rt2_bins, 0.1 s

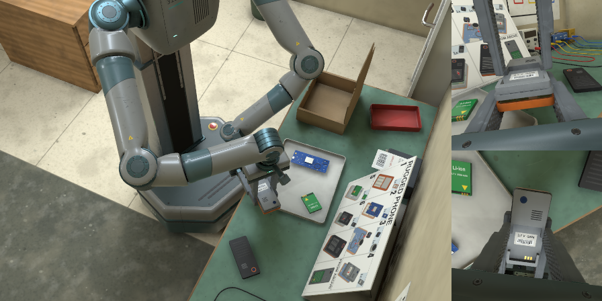R 597 -136 107, -4 2 -100, -34 -94 0, 52. L 605 -139 70, 94 -34 -5, -34 -94 0, 57. Camera 1106 -685 1428, -44 35 -83, 67 74 -4

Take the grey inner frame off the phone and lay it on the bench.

0 128 128 131 128 129 128 171 128 128 128 128 128 128 161
